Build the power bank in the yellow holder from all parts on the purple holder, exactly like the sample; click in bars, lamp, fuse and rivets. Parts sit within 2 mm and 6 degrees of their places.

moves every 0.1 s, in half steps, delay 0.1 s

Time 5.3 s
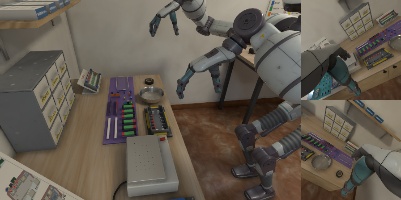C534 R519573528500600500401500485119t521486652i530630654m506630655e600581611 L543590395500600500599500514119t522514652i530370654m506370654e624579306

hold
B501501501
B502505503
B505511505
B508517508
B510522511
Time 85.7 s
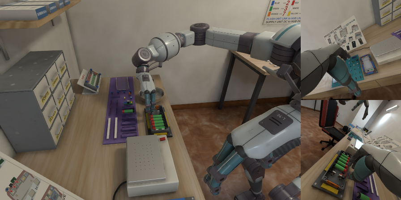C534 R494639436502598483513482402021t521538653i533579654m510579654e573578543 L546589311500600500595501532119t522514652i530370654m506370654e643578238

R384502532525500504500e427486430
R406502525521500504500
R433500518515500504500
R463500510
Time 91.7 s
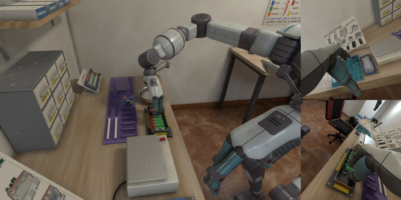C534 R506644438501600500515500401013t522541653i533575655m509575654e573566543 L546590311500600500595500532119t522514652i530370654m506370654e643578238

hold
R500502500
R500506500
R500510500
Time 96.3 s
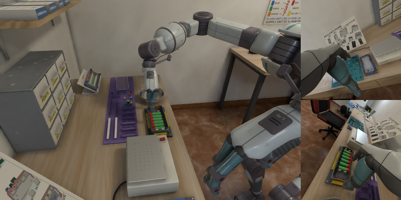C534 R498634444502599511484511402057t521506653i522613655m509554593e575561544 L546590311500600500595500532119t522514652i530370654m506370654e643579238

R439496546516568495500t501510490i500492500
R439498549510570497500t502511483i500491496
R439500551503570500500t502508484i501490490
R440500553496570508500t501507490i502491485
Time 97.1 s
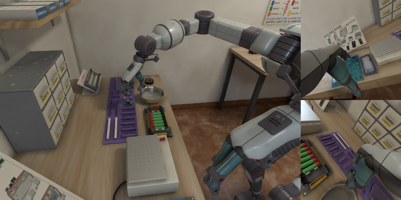C534 R475634462512599505412513454023t524529633i524591636m509554593e578562546 L546590311500600500595500531119t522514652i530370654m506370654e643579238

R457530540495554526500i501490500
R470542527498538521500t501503500i501495500
R486546515501520512500t501506500i501495500
R498536504t500496500i500499500
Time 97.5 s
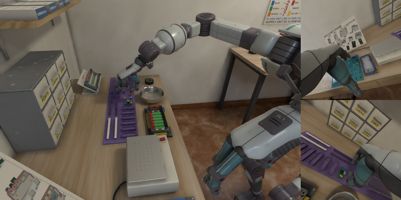C534 R466639470496600499401496490011t524535633i526580635m509554593e580566548 L546590311500600500595500532119t522514652i530370654m506370654e643579238

R500518500t500498499i500496499m500500498
Rt500499500i500498500m500500501
Rt500503500i500498500m500500501
Rt500504500
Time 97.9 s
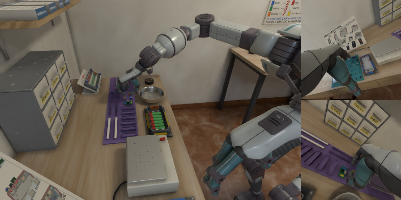C534 R465644470494600500400494493010t524535633i526576635m509554592e580567548 L546590311500600500595500532119t522514652i530370654m506370654e642579238

Rt500505500
Rt500502499i500498499m500500499
Rt499500500i500499500m499500500
Rt500499500m499500500
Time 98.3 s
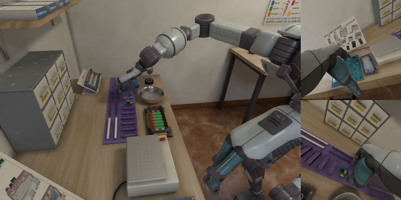C534 R465644470494600500400494493004t524540633i527575635m509554593e580567548 L546590311500600500595500532119t522514652i530370654m506370654e642579238

R502504499t500502499i500498499m500500499e496494498
R501514494t501500500i500501500m501500500
R500528490t500502501
R502544489t500501501i500501501m500500501
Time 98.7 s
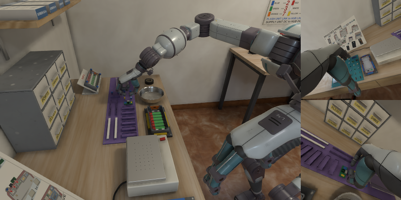C534 R466646469494600500400494493004t524540633i527575635m509554592e579566547 L546590311500600500595500532119t522514652i530370654m506370654e643578238

R502544489
R502534493
R502520499500500500500
hold
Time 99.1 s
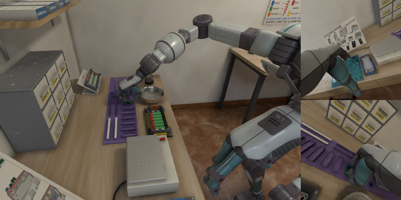C534 R466653468495600500400495493003t524541633i527575635m508554593e577568546 L546590311500600500595500532119t522514652i530370654m506370654e643578238

hold
hold
Rt500504500i500496500
Rt500505500i500495500
Rt500505500i501495500
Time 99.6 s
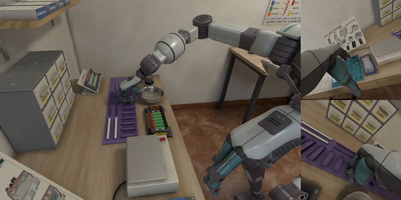C534 R466654468495600500400495493000t524543633i527573636m508554593e577568546 L546590311500600500595500532119t522514652i530370654m506370654e643578238

Rt500500499i500499499
Rt500502498i500497498m500500498
Ri500496497m500499496
R500492500t501504498i501496498
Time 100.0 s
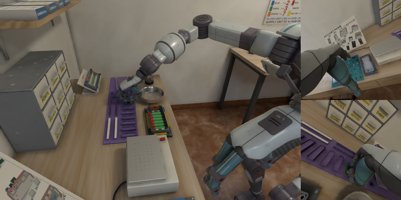C534 R466654468495600500400495493000t524543633i527572636m509554592e577568546 L546590311500600500595500532119t522514652i530370654m506370654e643578238

R500476500m500500496
R508456494m500500496e508486507
R524438485499500498500m500500496
R548436471497500500500m500500496
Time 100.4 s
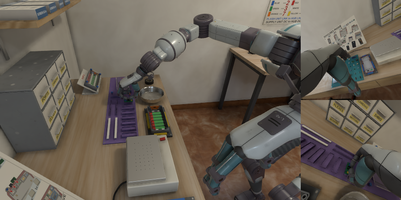C534 R467648467494600500400494493000t524543633i527572635m509554586e578567547 L546590311500600500595500532119t522514652i530370654m506370654e643578238

R576450458496500498500
R597472447496500498500m500501497
R610486437496500498500
R613502435496500498500e522506516
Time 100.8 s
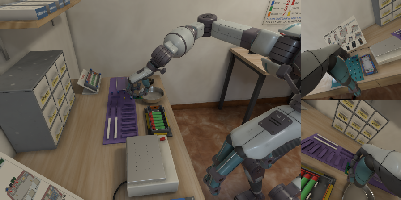C534 R484639459495600498400495493000t524543633i527572635m509554582e584567551 L546590311500600500595500531119t522514652i530370654m506370654e643578238

R607512437495498496500e513502510
R582524453496498498500
R544532475
R514530492
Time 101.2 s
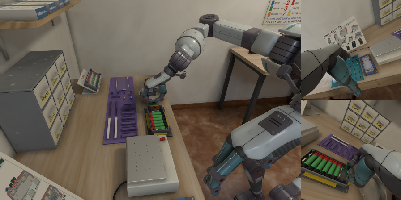C534 R504642448495600495400494493000t524543633i527572635m509555582e588569553 L546590311500600500595500532119t522514652i530370654m506370654e643578238

R502518499
R500506500499500498500
hold
hold
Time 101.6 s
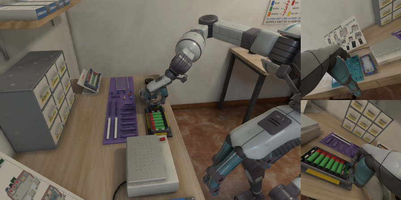C534 R504645447496600494400495493000t524543633i527572635m509555582e587569553 L546590311500600500595500532119t522514652i530370654m506370654e643578238

hold
hold
R500504500507502500500
R500510500513502500500
R502518499513502500500
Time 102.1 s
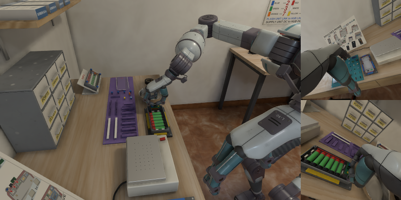C534 R504645448496600498400496494000t524543633i527572635m509555582e585568552 L546589311500600500595500532119t522514652i530370654m506370654e643578238

R502520499510502500500
R500514500
R500506500503500500500
hold
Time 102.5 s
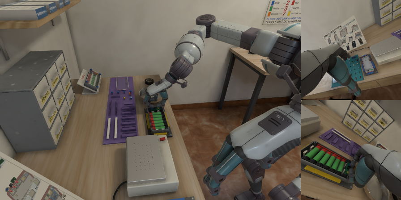C534 R504648448496600503400496494000t524543633i527572635m509555582e582568550 L546590311500600500595500531119t522514652i530370654m506370654e643578238

hold
hold
R500502500
R500504500
R501504502
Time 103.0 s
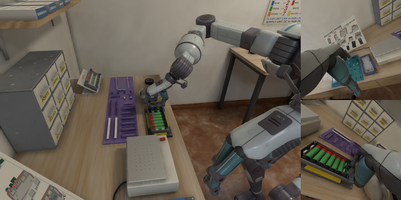C534 R504649448495600503400496494000t524543633i527572635m509555582e582568550 L546590311500600500595500532119t522514652i530370654m506370654e643578238

R501504502
R500504500
R500506500
R500506500
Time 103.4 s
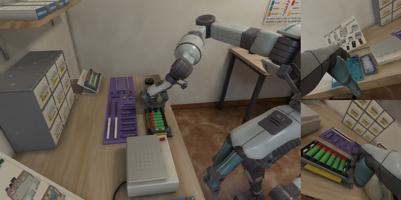C534 R504650448495600503400496494000t524543633i527572635m509555582e582569550 L546590311500600500595500532119t522514652i530370654m506370654e643578238

R500504500
hold
hold
R500502500
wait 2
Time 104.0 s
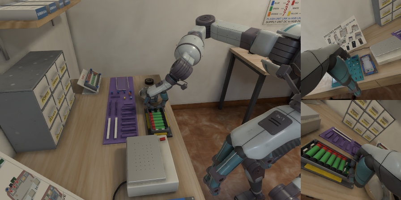C534 R504650448496600503400496494000t524543633i527572635m509555582e582569550 L546590311500600500595500532119t522514652i530370654m506370654e643578238

hold
Rt500502499i500498499
Rt499500500i500499500
Rt500499500i500501500
hold
Rt500498500i500502500
Ri500502500
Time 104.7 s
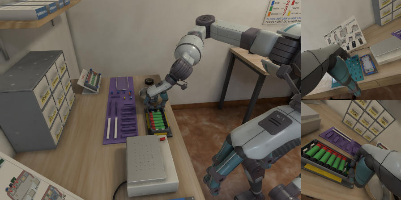C534 R504650448496600503400496494001t524543633i527573636m509555582e582569550 L546590311500600500595500532119t522514652i530370654m506370654e643578238

Rt500497500
hold
R500490500
R498474501
R484456512t501500500i500501500m500500503e509488506
